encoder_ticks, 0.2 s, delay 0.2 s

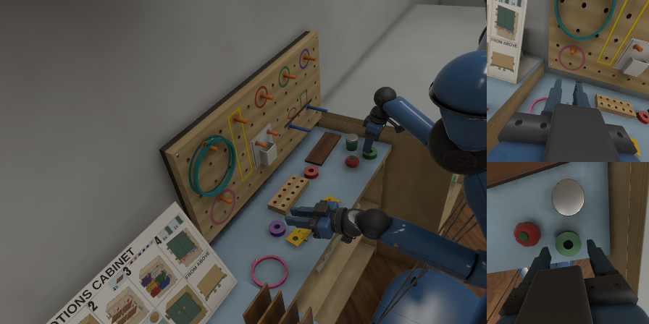R joints 20 -3 113 3 -101 -18, 428 -328 60, 18 0 -98, -2 -100 0, 71. L joints 5 -35 138 -7 -26 8, 432 257 228, 96 14 -24, 14 -99 0, 25. Torso joints 664. Base. Camera 37 819 1016, 53 -56 -64, -80 -57 -17
2276,2014,3338,2088,901,1844,71,2101,1645,3613,1963,1749,2134,25,664,0,0,2048

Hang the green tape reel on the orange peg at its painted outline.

2274,2011,3316,2086,927,1845,71,2101,1645,3613,1962,1749,2135,25,664,0,0,2048
